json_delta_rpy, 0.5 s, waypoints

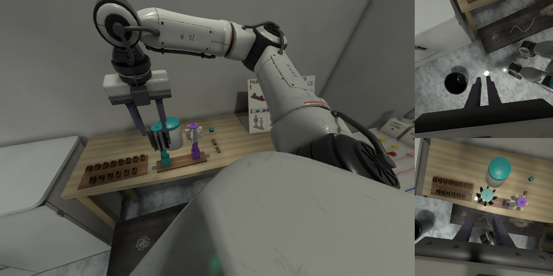R 444 -273 265, 16 -12 -98, -62 -79 0, 49. L 442 268 268, 6 -8 -99, -81 -59 0, 15. Base. Head -57 40. Camera 117 -71 524, 42 -64 -65, -83 -55 0

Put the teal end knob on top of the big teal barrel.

{"right": {"position": {"x": -0.9, "y": -1.3, "z": -0.1}}, "left": {"position": {"x": 0.8, "y": -1.0, "z": -0.1}, "rotation": {"roll": -0.1, "pitch": 0.1, "yaw": 0.2}}, "base": {"forward": 0.0, "left": 0.0, "turn_left": -13.1}}
